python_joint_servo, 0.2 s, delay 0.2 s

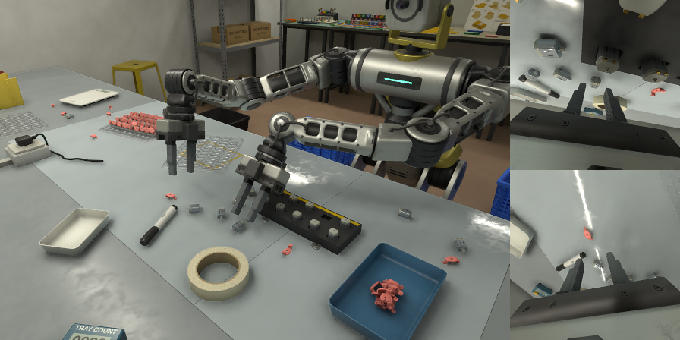R joints 72 33 -42 58 -118 95 102, 622 -298 80, 26 18 -95, -96 0 -27, 42. L joints 78 -9 -80 57 36 -77 68, 608 -97 36, 64 0 -76, 0 100 0, 34. Torso joints 242. Base. Camera 1046 352 486, -64 -60 -48, -68 73 -2
right.servo_j([1.260, 0.582, -0.736, 1.021, -2.056, 1.652, 1.781])
right.gripper.move(0.042)
left.servo_j([1.354, -0.163, -1.399, 0.994, 0.634, -1.337, 1.194])
left.gripper.move(0.034)
torso.move(0.242)
base.move(0.000, 0.000, 0.000)

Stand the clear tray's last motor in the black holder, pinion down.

right.servo_j([1.261, 0.582, -0.736, 1.021, -2.056, 1.653, 1.782])
left.servo_j([1.340, -0.168, -1.440, 0.970, 0.646, -1.294, 1.216])
